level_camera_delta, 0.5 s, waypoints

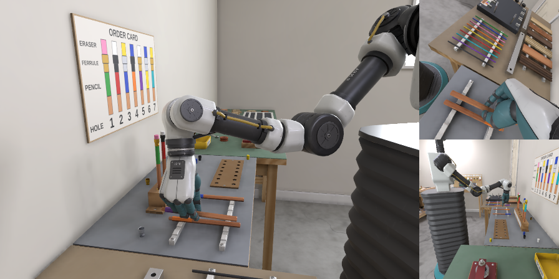R -33 319 548, 22 92 33, -23 38 -90, 0, tips 15 35 124, 16 56 126, 7 44 68, -10 41 61, -21 40 55. Base. Camera 1254, 0 26 97, 100 1 0

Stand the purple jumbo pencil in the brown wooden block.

R491454627530525551501t501507498i501494498m500500500r500500500l500500500 B500500500
